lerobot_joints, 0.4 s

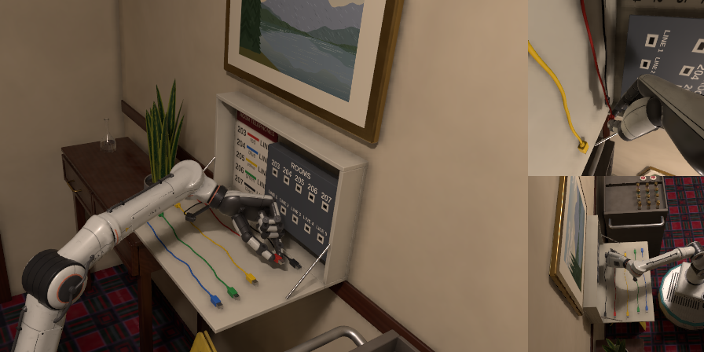R joints -40 15 70 -85 83 -19, 671 210 51, 33 -78 -53, 92 40 0, 0, tips 20 51 176, 23 80 178, 9 63 91, -14 58 81, -31 59 73. Torso joints 189. Base. Camera 298 -845 821, 27 86 -44, 96 -26 7
{"j1.pos": -40.2, "j2.pos": 14.8, "j3.pos": 70.1, "j4.pos": -84.6, "j5.pos": 83.2, "j6.pos": -19.3, "grip.pos": 0, "thumb_x.pos": 19.9, "thumb_y.pos": 51.0, "thumb_z.pos": 175.9, "index_x.pos": 22.7, "index_y.pos": 80.1, "index_z.pos": 178.2, "middle_x.pos": 8.9, "middle_y.pos": 62.5, "middle_z.pos": 91.3, "ring_x.pos": -14.3, "ring_y.pos": 58.4, "ring_z.pos": 80.7, "little_x.pos": -30.8, "little_y.pos": 58.7, "little_z.pos": 73.2, "t1.pos": 188.5, "forward.pos": 0.0, "left.pos": 0.0, "turn_left.pos": 0.0}

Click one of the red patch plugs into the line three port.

{"j1.pos": -40.4, "j2.pos": 12.6, "j3.pos": 69.5, "j4.pos": -82.5, "j5.pos": 82.2, "j6.pos": -22.5, "grip.pos": 0, "thumb_x.pos": 26.2, "thumb_y.pos": 80.8, "thumb_z.pos": 163.9, "index_x.pos": 29.3, "index_y.pos": 49.3, "index_z.pos": 164.3, "middle_x.pos": 8.9, "middle_y.pos": 64.4, "middle_z.pos": 89.0, "ring_x.pos": -15.1, "ring_y.pos": 61.6, "ring_z.pos": 78.9, "little_x.pos": -30.3, "little_y.pos": 58.7, "little_z.pos": 72.8, "t1.pos": 188.5, "forward.pos": 0.0, "left.pos": 0.0, "turn_left.pos": 0.0}
